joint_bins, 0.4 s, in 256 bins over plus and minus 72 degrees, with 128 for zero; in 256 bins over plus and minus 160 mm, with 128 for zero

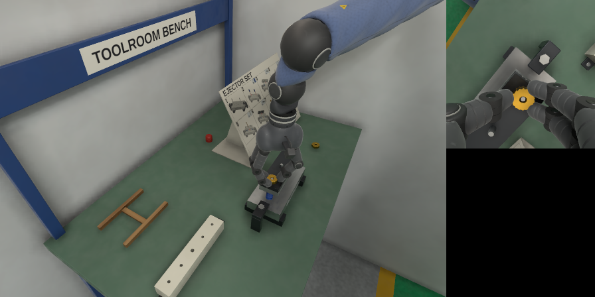R joints 123 41 -118 122 -73 18 122, 647 -211 142, -1 0 -100, 71 70 0, 16, tips 0 -20 176, 15 18 177, -15 20 178. Torso joints 633. Base. Camera 419 265 655, 50 -59 -63, -77 -64 -1

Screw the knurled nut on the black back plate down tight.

126 129 130 128 126 128 172 0 128 128 128 128 128 128 128 128 128 128 128 128 128
